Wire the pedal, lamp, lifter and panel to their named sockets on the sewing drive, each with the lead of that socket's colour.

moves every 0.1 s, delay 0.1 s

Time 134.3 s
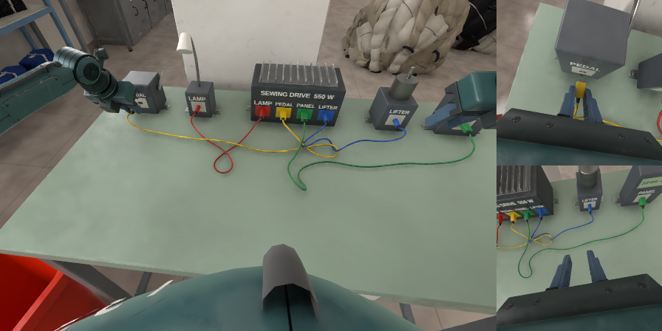C548 R590570340499586550600500501030e632542254 L419606399506586551599500488016e393556299 E507548

hold
hold
L500500501
L500500503
L500499505
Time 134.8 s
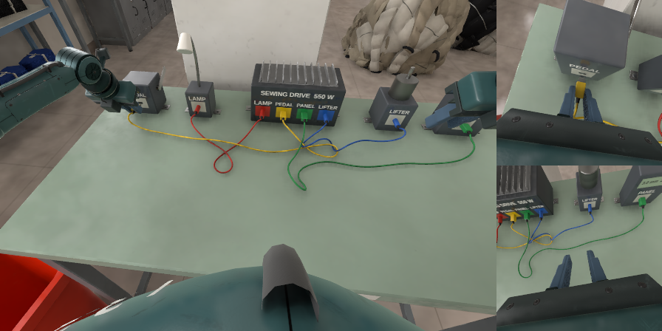C548 R590570340499586550600500501030e632542254 L419606399506586551599500487016e393557299 E507548

L500499506
L500499506
L501499506
L501499507
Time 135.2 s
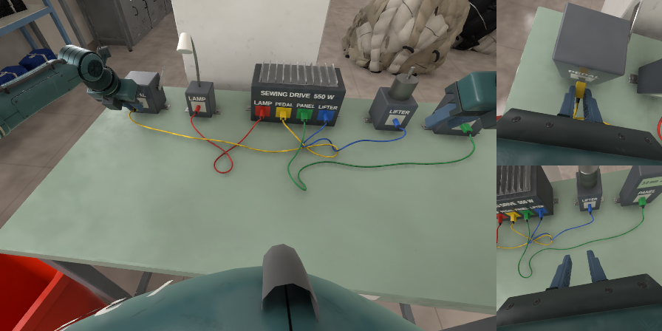C548 R590570340499586550600500501030e632542254 L420606402506586551599500487016e396557301 E507548

L501499508
L502499509
L502499511
L502499512
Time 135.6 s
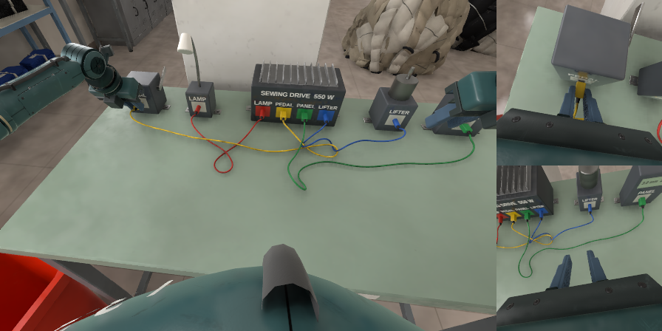C548 R590570340499586551600500501030e632542254 L420606404506586550599500488016e398556303 E507548

L502499511
L502499511502501500500
hold
hold
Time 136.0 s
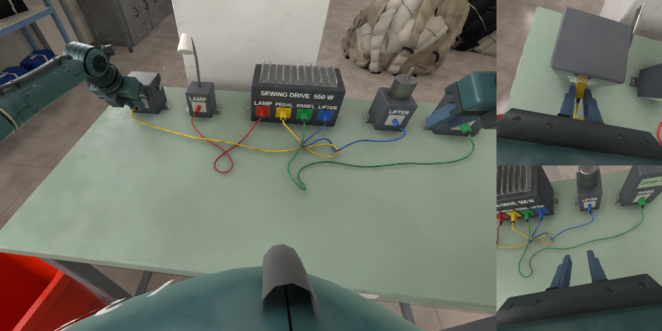C547 R590570341499586551600500501030e632542254 L420606404506587549599500488016e399556305 E507548

L501499507
L501499503
L501499501
L501499499
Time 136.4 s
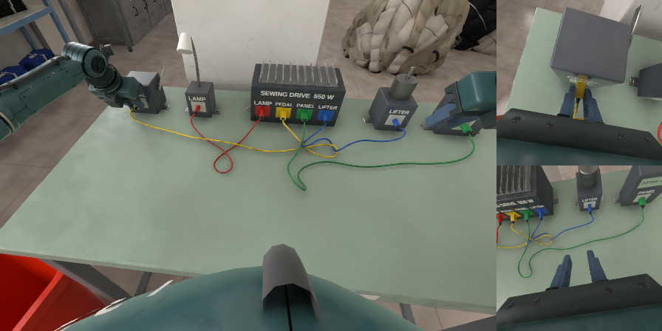C548 R590570340499586550600500501030e633542254 L420606403506586550599501487016e398557303 E507548

L501498499
hold
hold
L501498498500500500514
hold
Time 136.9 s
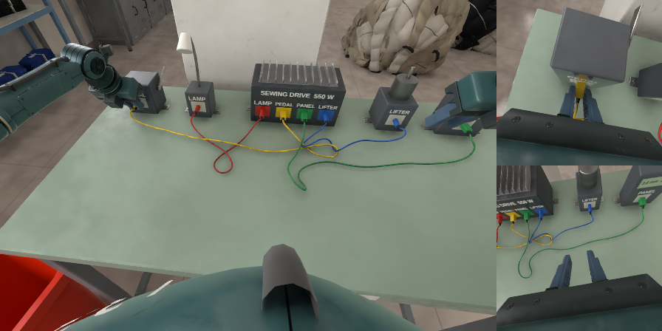C548 R590570340499586550600500501030e632542253 L420606403506586551599501487017e397557302 E507548

hold
hold
R500500500 L500495499
L500483495
